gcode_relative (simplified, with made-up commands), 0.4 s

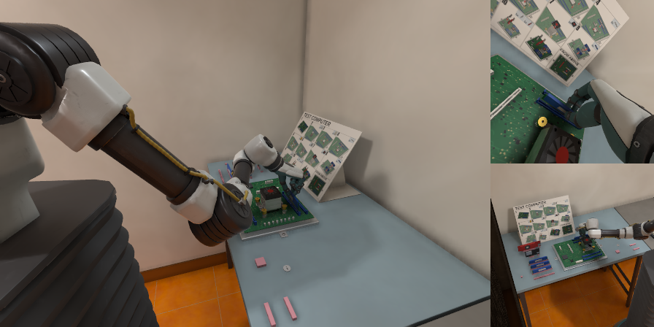R 419 -564 79, 1 -7 -100, 32 -95 7, 2, tips 15 38 125, 23 55 125, 5 54 125, -10 43 56, -22 42 51. Base. Camera -283 -444 510, 91 5 -41, 3 -100 -6

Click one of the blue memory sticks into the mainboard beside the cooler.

G91 G1 X0.0 Y0.2 Z-9.6 A0.2 B0.0 C0.2 S0.0
